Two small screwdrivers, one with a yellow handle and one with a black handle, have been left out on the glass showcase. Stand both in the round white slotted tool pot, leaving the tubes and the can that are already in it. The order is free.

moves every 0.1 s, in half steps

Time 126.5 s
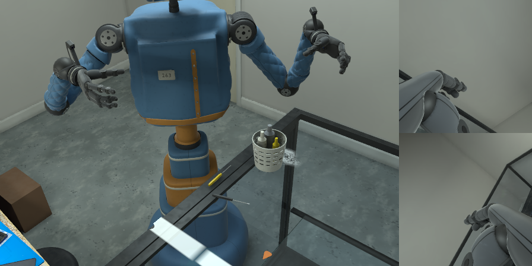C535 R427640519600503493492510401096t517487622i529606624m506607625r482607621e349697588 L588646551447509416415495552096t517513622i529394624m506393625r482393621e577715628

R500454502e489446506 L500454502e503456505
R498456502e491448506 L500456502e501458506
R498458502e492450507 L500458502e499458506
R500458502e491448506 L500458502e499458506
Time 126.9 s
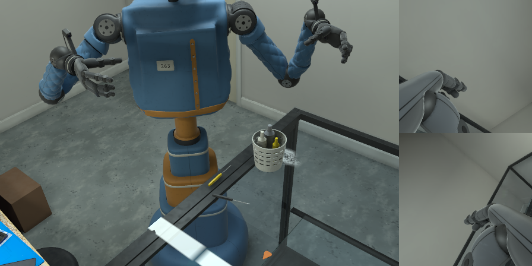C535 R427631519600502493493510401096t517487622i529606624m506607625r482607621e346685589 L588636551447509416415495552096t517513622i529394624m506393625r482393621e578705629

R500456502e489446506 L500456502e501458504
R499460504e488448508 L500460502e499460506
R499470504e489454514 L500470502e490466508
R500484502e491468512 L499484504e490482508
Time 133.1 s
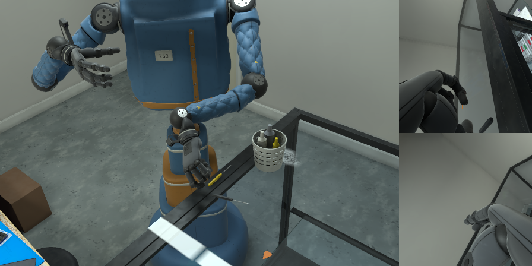C535 R427624519600502493492510401096t517487622i529606624m506607625r482607621e343672592 L491714486560574471525518595013t517474608i526433609m506456575r487460567e535677566

L535532489
L542542486500502500500
L533544489
L519538496
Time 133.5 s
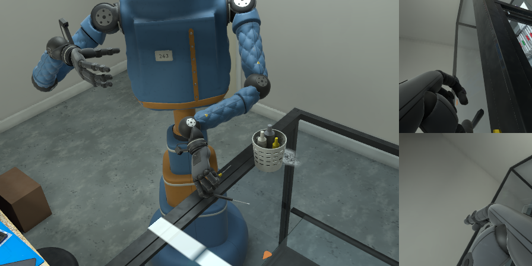C535 R427624518600502493492510401096t517487622i529606624m506607625r482607621e343672592 L498723483560574470526517595013t517474608i526433609m506456575r487460567e538679568

L508530502
L502518502
hold
hold
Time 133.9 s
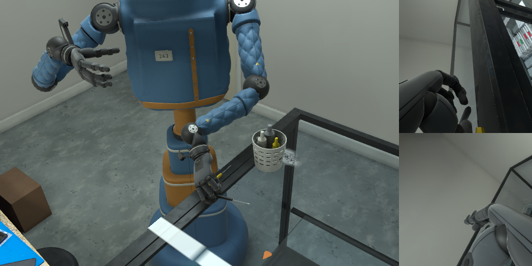C535 R427624519600502493492510401096t517487622i529606624m506607625r482607621e343672592 L498727482560574470526517595013t516474607i526433609m506456575r487460567e537680569

Lt501499500i500501500
Lt501495500i500504500
Li500504500
Li500504500
Li499504500
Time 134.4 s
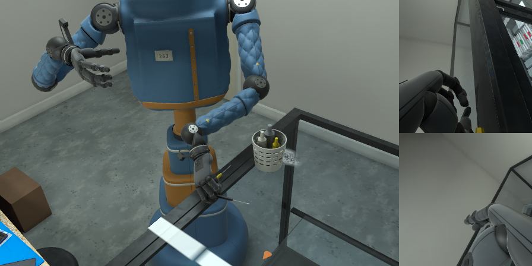C535 R427624518600502493492510401096t517487622i529606624m506607625r482607621e343672592 L498727482560574470526518595006t517469607i525437608m506456575r487460567e537680569

Li499504501
Lt500499501i499504501
Lt500498500i500504500
Lt500497500i500505500
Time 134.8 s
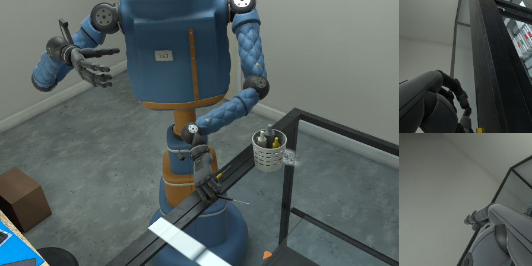C535 R427624519600502493492510401096t517487622i529606624m506607625r482607621e343672592 L498727482560574470526518595002t517468608i525442609m506456575r487460567e537680569

Lt500496500i499505500
Lt500496500i500504500
Lt500500499i500500499
Lt501498498i500502498m500500498r500500498
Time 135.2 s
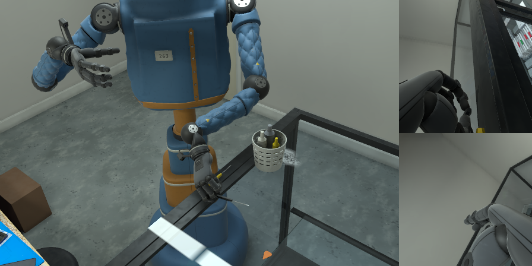C535 R427624519600502493492510401096t517487622i529606624m506607625r482607621e343672592 L498727482560574470526518595000t517466608i525444608m506456575r487460567e537680569

Lt501496497i500504497m500500497r500500497
Lt501495498m500500497
Lt501495498i500505498m500500497r500500497
Lm500500497r500500497
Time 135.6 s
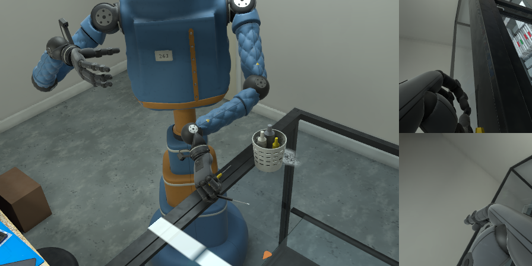C535 R427624519600502493492510401096t517487622i529606624m506607625r482607621e343672592 L498727482560574470526518595000t517465607i525445608m506456571r487460563e537680569

Lm500500497r500500497
Lm500500497r500500497
Lm500500497r500500497
L504488503
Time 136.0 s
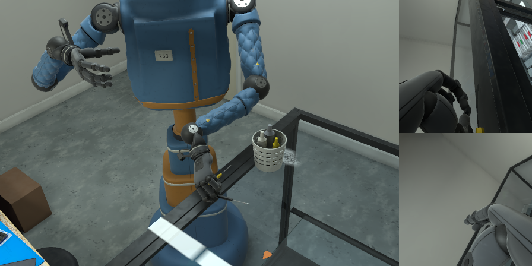C535 R427624519600502493492510401096t517487622i529606624m506607625r482607621e343672592 L498727482560574470526517595000t517465607i525445608m506456567r487460559e537680569

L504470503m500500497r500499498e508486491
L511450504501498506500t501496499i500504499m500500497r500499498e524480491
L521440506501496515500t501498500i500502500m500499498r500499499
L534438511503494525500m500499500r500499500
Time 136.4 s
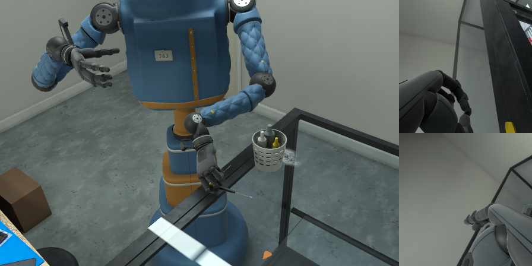C535 R427624519600502493492510401096t517487622i529606624m506607625r482607621e343672592 L501717483554579472523519596000t517466607i525445609m506455564r487459558e542678568

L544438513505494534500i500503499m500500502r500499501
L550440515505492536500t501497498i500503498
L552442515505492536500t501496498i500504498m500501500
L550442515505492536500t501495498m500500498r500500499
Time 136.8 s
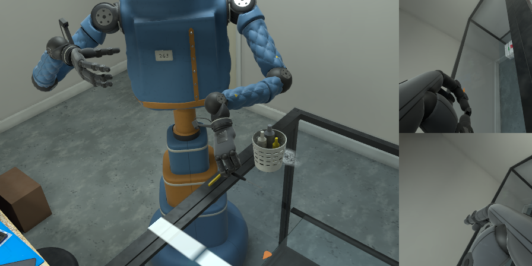C535 R427624519600502493492510401096t517487622i529606624m506607625r482607621e343672592 L511705486532592477512520597000t517466607i525445609m506456566r487458558e557676571

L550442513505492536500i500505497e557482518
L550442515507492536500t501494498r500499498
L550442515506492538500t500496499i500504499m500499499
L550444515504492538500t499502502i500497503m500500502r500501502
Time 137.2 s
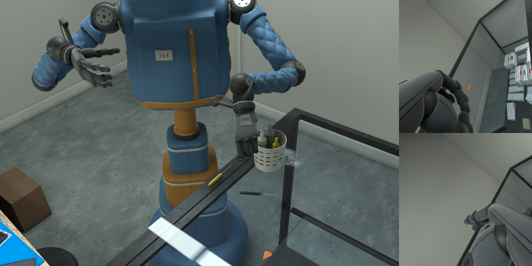C535 R427624519600502493492510401096t517487622i529606624m506607625r482607621e343672592 L521693489506598483501517599000t518461606i524450607m506455564r486457557e569672576

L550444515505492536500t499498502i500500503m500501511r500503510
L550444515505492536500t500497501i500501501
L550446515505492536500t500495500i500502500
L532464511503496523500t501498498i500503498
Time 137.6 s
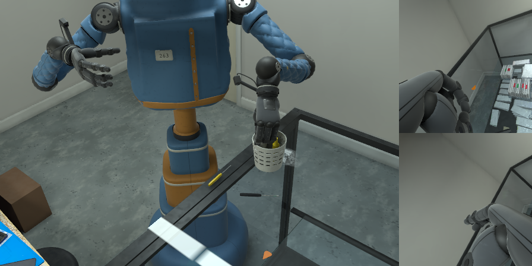C535 R427624519600502493492510401096t517487622i529606624m506607625r482607621e343672592 L531682492481597486491513599000t517460608i524449609m506456575r487460566e578670581

Lt501498498m500500498r500499498
Lm500500497r500500497
L500498502500500500500i500503499r500500497
L496504501499500494500t500500499i500501499r500500499
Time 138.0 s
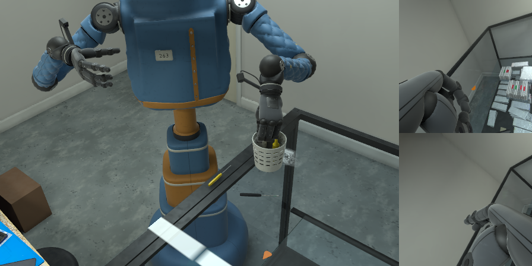C535 R427624518600502493492510401096t517487622i529606624m506607625r482607621e343672592 L531681492480597486491512599000t517460607i524449609m506456572r487460563e579669582

L488518499500498482500t500506501i501493500m500500501r500500501
L476532497500498471500t500512502i501486500m500500503r500500503
L472542496501498465500t500513501i501485501r500500503
L470544496500496463500
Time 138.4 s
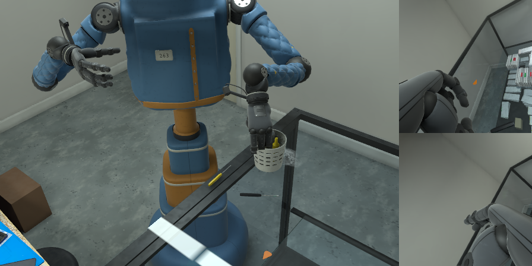C535 R427624519600502493492510401096t517487622i529606624m506607625r482607621e343672592 L527689490502599486493514599010t517472608i526435609m506456575r487460566e574671578

L470544496500496463500t500504499
L470546496500498461500
L470546496500498461500
L470546496500496463500
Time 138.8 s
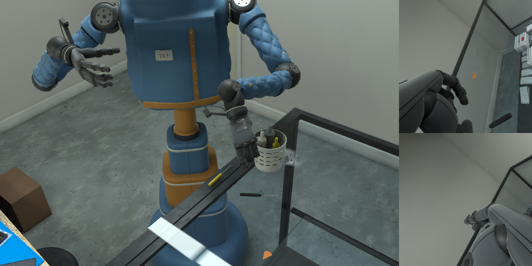C535 R427624519600502493492510401096t517487622i529606624m506607625r482607621e343672592 L521700489531594487495516599013t517474608i526433609m506456575r487460567e564673572

L472548496500496463500
L473548494500498463500
L473546494500498463500
L476538497501498467500
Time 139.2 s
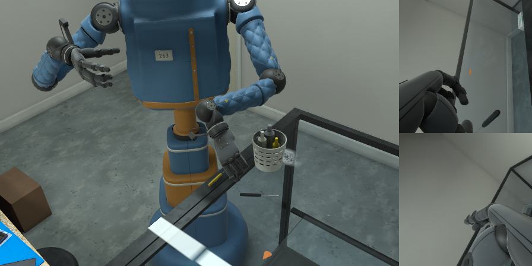C535 R427624519600502493492510401096t517487622i529606624m506607625r482607621e343672592 L515710487556582488497517599013t517474608i526433609m506456575r487460567e551675568

L482528498499498475500
L492516500499500485500
L497506504
hold
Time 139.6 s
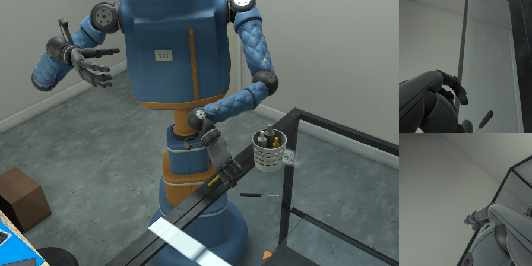C535 R427624519600502493492510401096t517487622i529606624m506607625r482607621e343672592 L514713487564576488498517598013t517474608i526433609m506456575r487460567e544676567

hold
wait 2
L504498503
L505496505
hold
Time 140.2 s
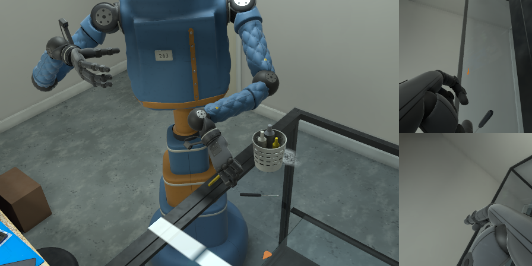C535 R427624519600502493492510401096t517487622i529606624m506607625r482607621e343672592 L514713487563576488498517598013t517474608i526433609m506456575r487460567e545676567

hold
hold
L520520492e502498498
L536542483500498500500e505502503
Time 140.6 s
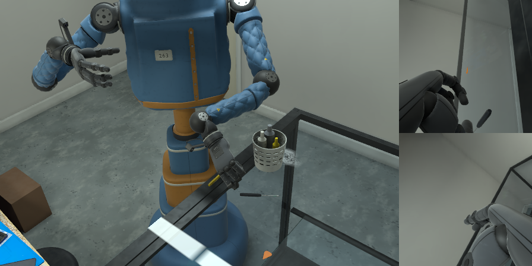C535 R427624519600502493492510401096t517487622i529606624m506607625r482607621e343672592 L517717486564576488498517598013t517474608i526433609m506456575r487460567e545676567

L538548484e501506504
L525546489
L513538495
L504528501
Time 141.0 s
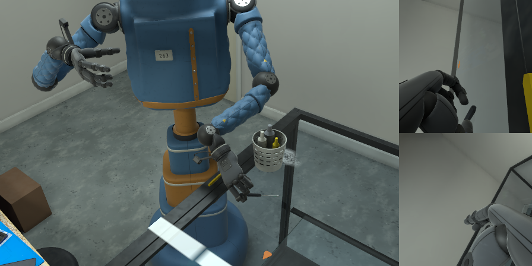C535 R427624519600502493492510401096t517487622i529606624m506607625r482607621e343672592 L521726483564576488497517599013t517474608i526433609m506456575r487460567e545677568

L502514502
hold
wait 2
Lt501495501i500505500
hold
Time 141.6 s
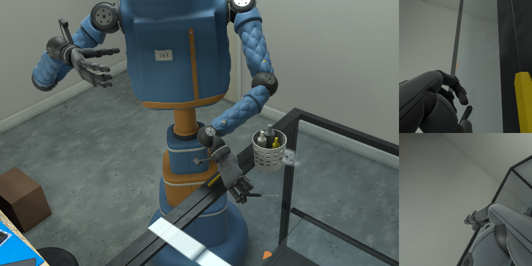C535 R427624519600502493492510401096t517487622i529606624m506607625r482607621e343672592 L521727483564576488497517598012t516474607i526434609m506456575r487460567e544678568

Lt501496500i500505500
Li500505500
Lt500499500i499505500
Lt500499500i499505500
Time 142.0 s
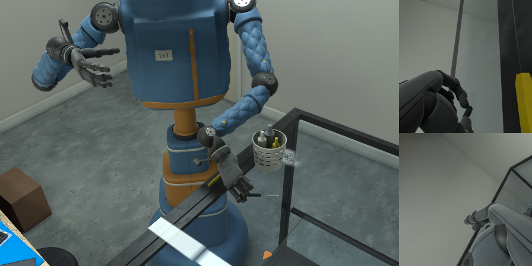C535 R427624518600502493492510401096t517487622i529606624m506607625r482607621e343672592 L521727483563576488497518598004t517469608i525441609m506456575r487460567e544678568

Lt500498500i500505500
Lt500496500i499505500
Lt500496500i500504500
Lt500496500i500504501
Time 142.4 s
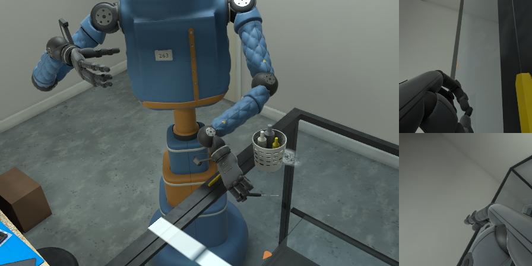C535 R427624519600502493492510401096t517487622i529606624m506607625r482607621e343672592 L521727483563576488497518598000t517467608i525445609m506456575r487460567e544678568

Lt501499499i500501500
Lt501497498i500503498m500500498r500500498
Lt502494496i500505496m500500497r500500497
Lt501494497m500500497
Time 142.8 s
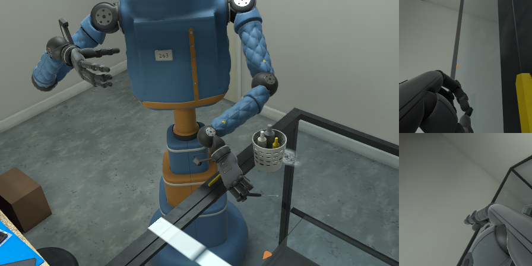C535 R427624519600502493492510401096t517487622i529606624m506607625r482607621e343672592 L521727483563576488497518598000t517466608i525446608m506456573r487460565e544678568

Lt501493497i499506497m500500497r500500497
Lm500500497r500500497
Lm500500497
Lt502494498m500500497r500500497
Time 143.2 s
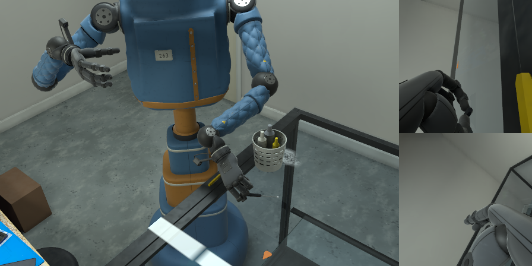C535 R427624519600502493492510401096t517487622i529606624m506607625r482607621e343672592 L521727483563576488497518598000t516466607i525446608m506456569r487460561e544678568

hold
L503494505m500500497r500499497
L503478505
L505458505499500504500t502495498m500500497r500499498
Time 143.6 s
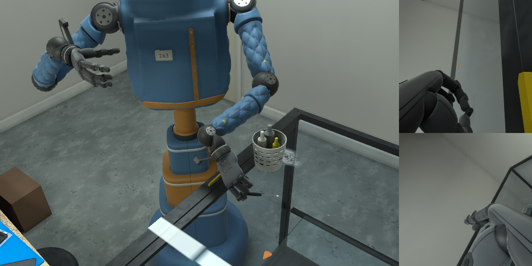C535 R427624518600502493492510401096t517487622i529606624m506607625r482607621e343672592 L521726483563576488498517598000t516466608i525446609m506456566r487459558e545678568

L510444510499498512500t502497498i500503498m500499498r500499499
L517440516499498522500t502498499i500503499m500499500r500499500
L526442520500496531500m500500502r500500501
L530444523501496535500t501496498i500504498e560486517
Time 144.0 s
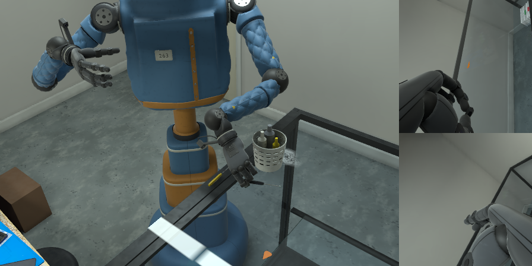C535 R427624519600502493492510401096t517487622i529606624m506607625r482607621e343672592 L524714486551585489493517598000t517466608i525446609m506455565r487458558e555676570

L530444525501496535500m500500501e557486518
L528444524501494535500t501495498i500504497m500499499r500500499e553488521
L528448524501494535500t501494498i500505497m500499498r500499499
L528446522500496537500t501494497
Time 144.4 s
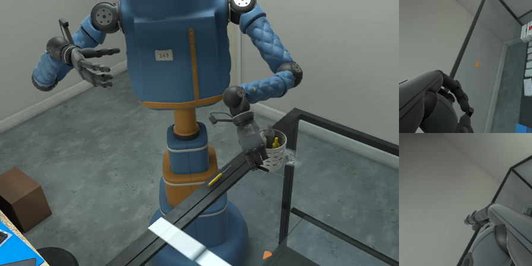C535 R427624519600502493492510401096t517487622i529606624m506607625r482607621e343672592 L529703491527596491486514598000t517466608i525446609m506455565r487458557e568673575

L530446525500496537500r500499499
L530446525501496535500m500500499
L530446525501496535500t501496498i500504498
L528448524500496537500t501497499i500503498
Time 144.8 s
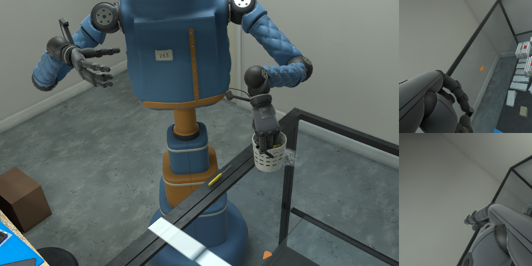C535 R427624519600502493492510401096t517487622i529606624m506607625r482607621e343672592 L534692496500600491480508598000t517466608i525446609m506455564r486457557e577671582

L528448524498494536500m500501502r500501502
L530450525501494535500
L528448524501496535500m500501503r500501502e535486530
L528452524500496537500r500501502
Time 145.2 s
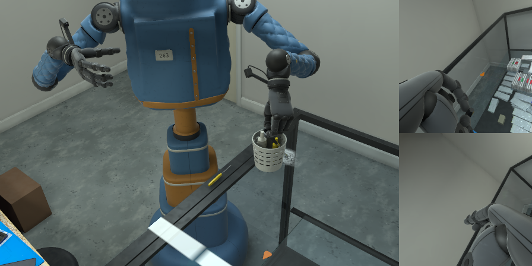C535 R427624519600502493492510401096t517487622i529606624m506607625r482607621e343672592 L539681500473596491475502597000t517466608i525446608m506456566r487458558e585669589

L531456527500496537500
L533464529500496537500
L534470532499496535500
L538478534499496535500
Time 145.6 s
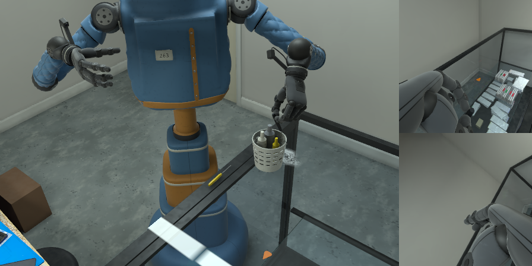C535 R427624519600502493492510401096t517487622i529606624m506607625r482607621e343672592 L546672506448585490472495596000t517466608i525447608m506456567r487459560e592668598

L539484537500496537500
L541492539500496537500
L544498542501496535500
L546502544501496535500t501496498
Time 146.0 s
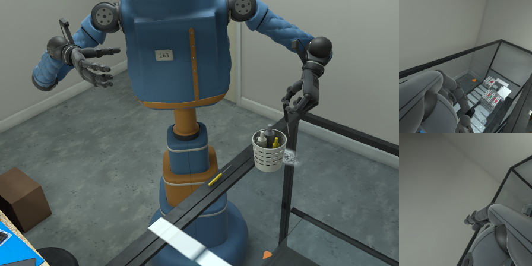C535 R427624519600503493492510401096t517487622i529606624m506607625r482607621e343672592 L554670514428568488472487595000t517466608i525447608m506456567r487459560e597670613

L545504546500496537500i500504498m500500499r500499499
L542506544500496537500t501495498m500499498r500499498
L540506541499496535500t501494497
L535506538500498529500i500505497m500499498r500499498
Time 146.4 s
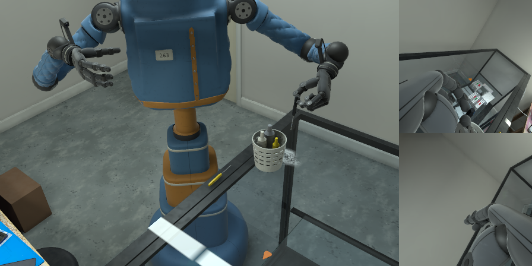C535 R427624519600503493492510401096t517487622i529606624m506607625r482607621e343672592 L564671523412546485473479594000t517466608i525447608m506455565r487458558e596676626

L526504530501498523500
L517500518501498515500t501493497i499506497
L506498509i499505498m500500499r500500499
Lt501496498i500503498
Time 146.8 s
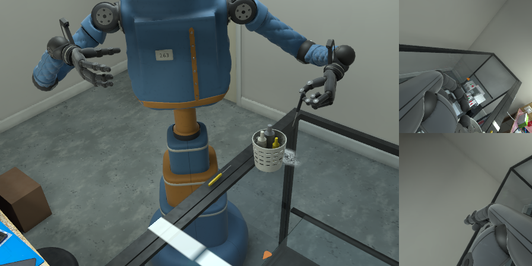C535 R427624519600503493492510401096t517487622i529606624m506607625r482607621e343672592 L568671527408535484474476594000t517466608i525447609m506455564r486457557e593679630

Li500503499m500501501r500501501
Lm500501503r500501502
Lr500501503
Li500503498m500500502
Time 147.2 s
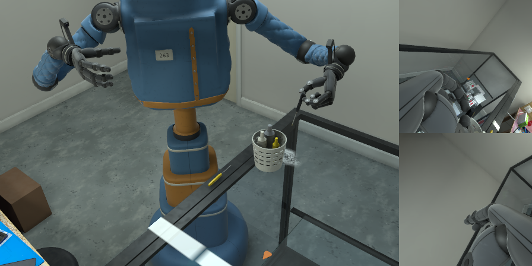C535 R427624519600503493492510401096t517487622i529606624m506607625r482607621e343672592 L568671527408535484474476594000t517466608i524447609m506456566r487458558e593679630

L496496501
hold
hold
hold
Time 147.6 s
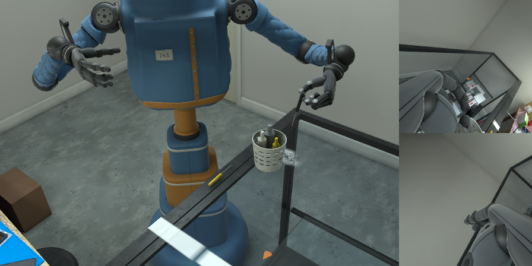C535 R427624519600503493492510401096t517487622i529606624m506607625r482607621e343672592 L567671527408535484474476594000t517466608i525447609m506456567r487458560e594679629

L475502491503492507500
L454510478506484511500
L454526478504486509500
L466540487503490505500m500500501
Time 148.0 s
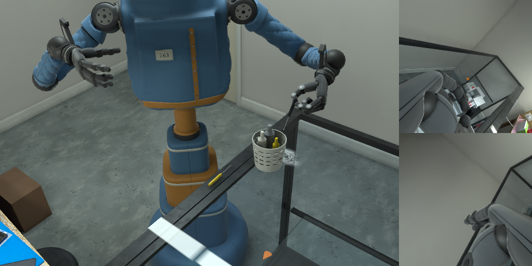C535 R427624519600503493492510401096t517487622i529606624m506607625r482607621e343672592 L560674523408531478469471591000t517466608i525447609m506456567r487458560e591682629

L480552496502494502500t501497499
L492556500
L493562503
L493562503
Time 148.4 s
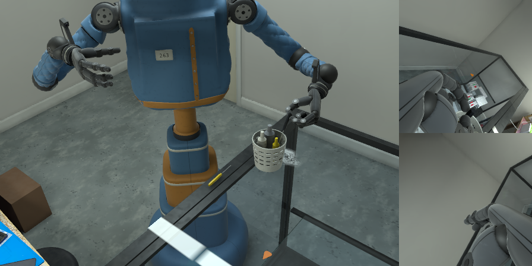C535 R427624519600503493492510401096t517487622i529606624m506607625r482607621e343672592 L557687522408530476467470589000t517466608i524447609m506456568r487458560e586687631

L494558501
L492552500
L491542502
L491530502
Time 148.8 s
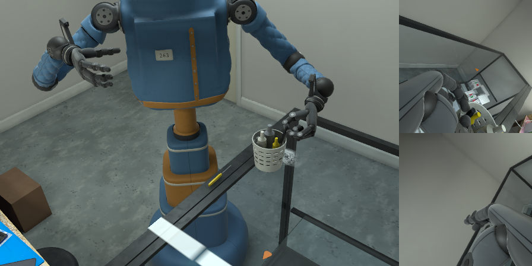C535 R427624519600503493492510401096t517487622i529606624m506607625r482607621e343672592 L556699522408530476467470590000t517466608i524447609m506456568r487458560e582691632

L493514503
hold
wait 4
L502496502
hold
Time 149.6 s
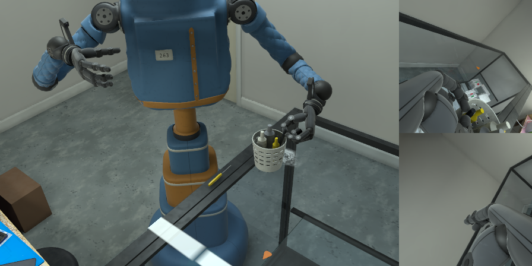C535 R427624519600503493492510401096t517487622i529606624m506607625r482607621e343672592 L555701522408530475467470589000t517466608i524447609m506456568r487458560e581692633

hold
hold
Lt501498499i500501499
Lt501500500i500501500
L500498502t500501500i500499500
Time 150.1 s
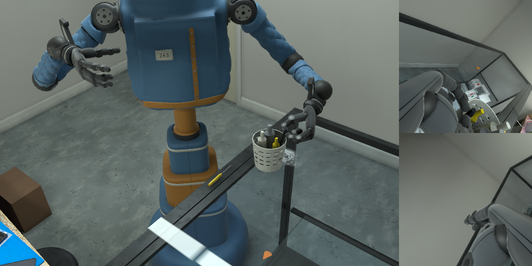C535 R427624519600503493492510401096t517487622i529606624m506607625r482607621e343672592 L555701522408530475467470589000t517466608i524447609m506456568r487458560e581692632

Lt500502500i500498500
Lt499503500i500497500
Lt500505499i501492500m500500503r500501503
Lt500503499m500500505r500501505
